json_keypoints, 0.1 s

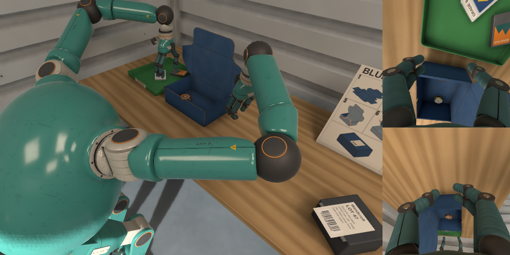R 509 -245 936, 14 22 -97, -99 9 -12, 26, tips 0 -22 146, 12 21 147, -12 21 146. L 541 186 915, 0 0 -100, 99 17 0, 84, tips 0 51 145, 12 -50 147, -12 -50 147. Base. Camera -54 -616 1424, 51 56 -65, 74 -68 0
{"right": {"points": [492.7, -271.5, 1052.1, 531.7, -247.5, 938.9, 486.5, -243.2, 933.5], "thumb": [0.0, -21.9, 145.7], "index": [11.5, 20.8, 146.7], "middle": [-11.5, 21.0, 146.3]}, "left": {"points": [540.5, 185.9, 1034.8, 592.0, 195.0, 914.9, 489.3, 177.4, 914.7], "thumb": [0.0, 51.3, 145.3], "index": [11.5, -50.1, 146.8], "middle": [-11.5, -49.9, 146.7]}, "base": [0.0, 0.0, 0.000]}

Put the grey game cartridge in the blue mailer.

{"right": {"points": [492.7, -271.4, 1052.1, 531.5, -247.4, 938.8, 486.7, -243.2, 933.5], "thumb": [0.0, -21.9, 145.8], "index": [11.5, 21.0, 146.8], "middle": [-11.5, 20.5, 146.2]}, "left": {"points": [550.9, 234.3, 1033.2, 602.1, 247.0, 913.3, 500.3, 222.1, 913.0], "thumb": [0.0, 51.6, 145.2], "index": [11.5, -50.5, 146.7], "middle": [-11.5, -50.3, 146.7]}, "base": [0.1, 0.0, 0.000]}
